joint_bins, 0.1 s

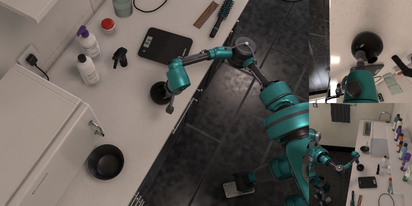R joints 77 83 -44 94 -107 95 -72, 401 -456 71, 14 -21 -97, 97 -18 18, 40. Torso joints 429. Camera 560 48 1220, -8 -38 -92, -97 25 -3

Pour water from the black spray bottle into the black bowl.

127 127 127 127 127 127 128 255 128
